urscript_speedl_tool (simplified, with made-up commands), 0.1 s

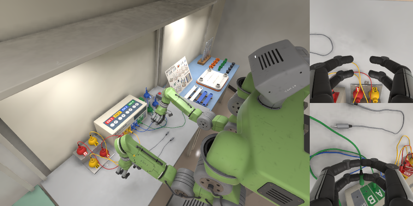R 38 913 758, -32 89 -33, -56 -46 -69, 0, tips 18 -7 130, 18 4 130, -18 10 129, -18 -11 129. L -117 878 393, 0 100 0, -57 0 -82, 33, tips 18 25 131, 18 -25 130, -18 -25 130, -18 25 130. Base. Camera 977, 2 68 73, 100 -3 0

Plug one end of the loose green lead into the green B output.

right: speedl(in_tool([-0.096, 0.025, 0.088, -0.08, 0.06, -0.08]), a=5)
right: rq_move(254)
right: set_thumb([0.000, 0.000, 0.000])
right: set_index([0.000, 0.000, 0.000])
right: set_middle([0.000, 0.000, 0.000])
right: set_ring([0.000, 0.000, 0.000])
left: speedl(in_tool([0.000, 0.000, 0.000, 0.00, 0.00, 0.00]), a=5)
left: rq_move(188)
left: set_thumb([0.000, 0.000, 0.000])
left: set_index([0.000, 0.000, 0.000])
left: set_middle([0.000, 0.000, 0.000])
left: set_ring([0.000, 0.000, 0.000])
set_base([0.000, 0.000, 0.00])
